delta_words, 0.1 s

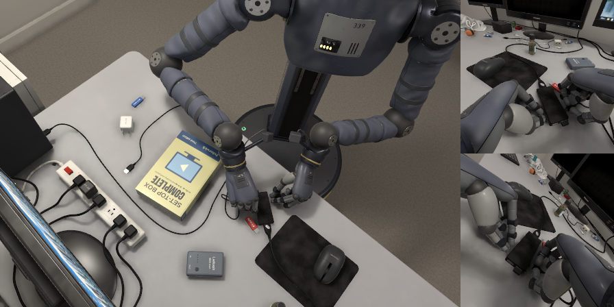R 123 1025 397, 12 99 -8, 31 -12 -94, 1, tips 18 34 109, 19 54 107, 7 45 63, -10 42 56, -22 42 51. L 197 1013 411, -62 78 -10, -17 0 99, 0, tips 15 -38 125, 17 -53 126, 6 -43 74, -10 -40 66, -21 -39 59. Base. Camera 1028, 6 88 48, 100 -7 0

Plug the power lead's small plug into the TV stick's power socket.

R up 1 close 1t501511493i502493497m500499500r500500500l501499500 L left 2 down 1 tipaway 0t500497500i501502500m500500500r500500500l500500500 B500500500
